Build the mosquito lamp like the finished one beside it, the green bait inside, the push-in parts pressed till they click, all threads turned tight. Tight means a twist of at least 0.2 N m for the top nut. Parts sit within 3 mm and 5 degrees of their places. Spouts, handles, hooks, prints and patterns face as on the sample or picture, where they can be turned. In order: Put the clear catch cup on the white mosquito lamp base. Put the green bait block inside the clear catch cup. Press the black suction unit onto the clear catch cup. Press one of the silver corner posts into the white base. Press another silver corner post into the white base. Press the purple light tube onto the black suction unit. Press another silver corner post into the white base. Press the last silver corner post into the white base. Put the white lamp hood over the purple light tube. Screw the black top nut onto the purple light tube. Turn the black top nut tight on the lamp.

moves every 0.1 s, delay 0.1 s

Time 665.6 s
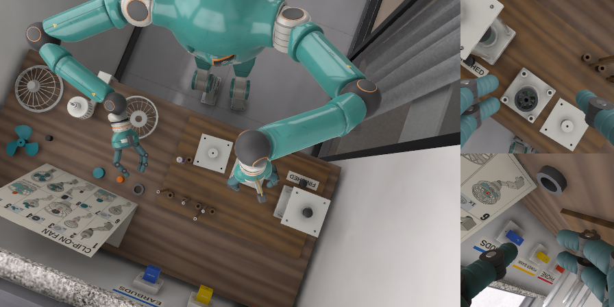C586 R415747250514538408563568538036t500473646i512526647m488526647e352716354 L516694243507595468403500477071t500545646i512456647m488457646e575663292

R516495489486484538500e505488482
R515494491486485537500e506487483
R515493492486485536500e506487485
R515494494486486536500e505485486
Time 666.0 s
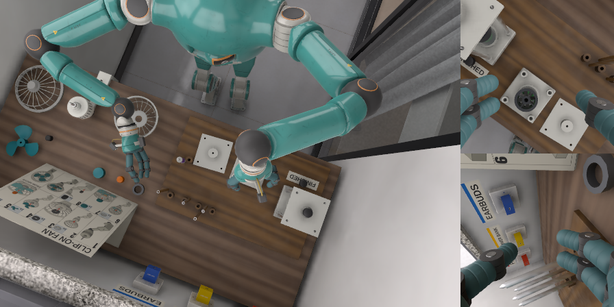C586 R421744246518527405508595529036t500473646i512526647m488526647e354711346 L516694243507595469403500477071t500545646i512456647m488457646e575662293

R514494495486487535500e506484486
R513493496486488533500e506486488
R512493497486488532500e506486490
R511494499486489531500e506487491
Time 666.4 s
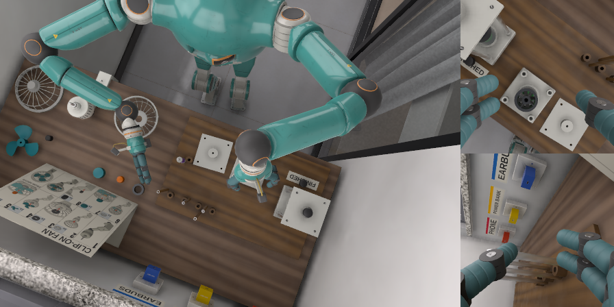C586 R428741243526517405450587502036t500473646i512526646m488526646e358703339 L516694243507595468403500477071t500545646i512456647m488457646e575662293

R510495500487490529500e505484492
R509496500487491527500e506487492
R508495500488492526500e504485494
R507495501489492524500e505486495
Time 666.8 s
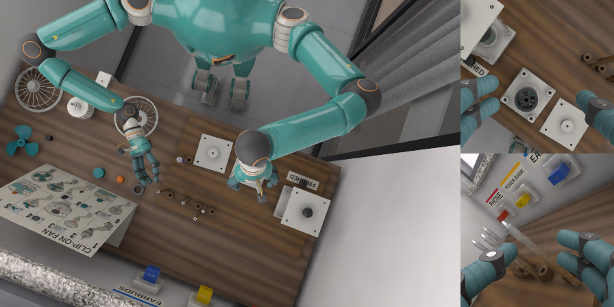C586 R432739243532511406423561481036t500473646i512526647m488526647e359699337 L516693243507595468403500477071t500545646i512456647m488457646e575662293

R506498502490493522500e504489495
R505495501489494520500e504489496
R504498502491494518500e504490497 Le501499501
R503497501492495516500e502490499
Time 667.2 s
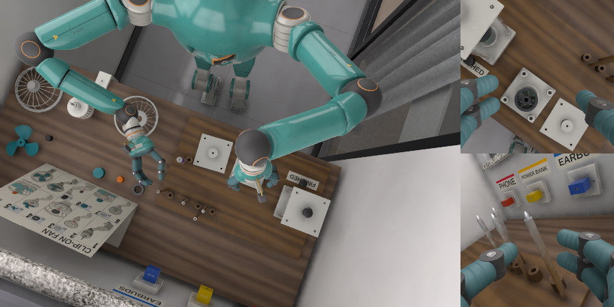C586 R434737244538508408411530466036t500473646i512526647m488526646e361694335 L516694243507595468403500477071t500545646i512456647m488457646e575662293

R502499502493496514500e502492499
R502498502494496512500
R502499501495497510500e502494499
R501499501496498507500
